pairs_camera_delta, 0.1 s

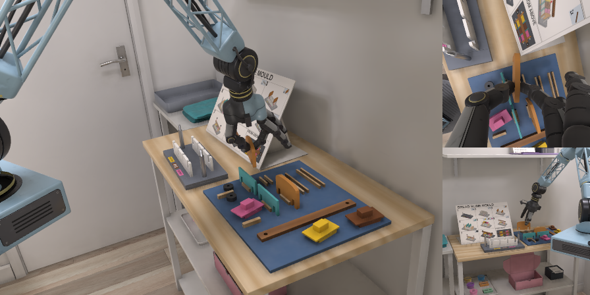R 84 -10 1178, 18 71 68, 97 -23 -2, 3, tips 0 -13 175, 30 103 173, 0 13 177, -30 99 175. Camera 633, -11 -90 -42

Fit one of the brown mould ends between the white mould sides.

position x=-23 y=-10 z=+6 rotation rx=+1.0 ry=+8.5 rz=+4.1 grip=-3 thumb thumb_x=+0 thumb_y=+24 thumb_z=-13 index index_x=+0 index_y=-1 index_z=+0 middle middle_x=+0 middle_y=-36 middle_z=-22 ring ring_x=+0 ring_y=+0 ring_z=+0
